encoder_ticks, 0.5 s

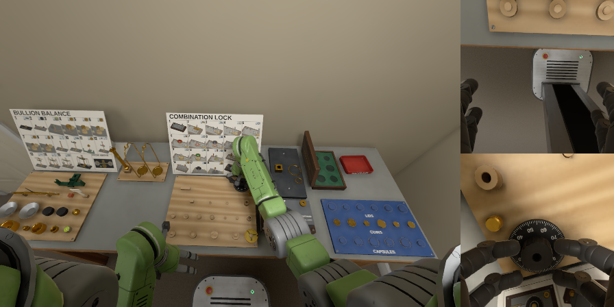R joints -19 11 32 53 140 119 86, 535 -41 27, 0 0 -100, 30 95 0, 32, tips 18 -24 131, 18 24 131, -18 24 130, -18 -24 130. L joints -6 -47 16 148 112 157 -152, 189 188 120, 0 0 -100, 0 -100 0, 126, tips 18 74 147, 18 -74 147, -18 -74 147, -18 74 147. Torso joints 790. Base. Camera 106 3 799, 61 1 -79, 2 -100 0
1832,2177,2408,2651,3640,3396,3031,32,18,-24,131,18,24,131,-18,24,130,-18,-24,130,1985,1508,2228,3729,3323,3835,314,126,18,74,147,18,-74,147,-18,-74,147,-18,74,147,790,0,0,2048

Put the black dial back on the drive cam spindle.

1832,2190,2374,2642,3666,3348,3057,19,18,-19,131,18,16,131,-18,16,130,-18,-16,130,1985,1508,2228,3729,3323,3835,314,126,18,74,147,18,-74,147,-18,-74,147,-18,74,147,790,0,0,2048
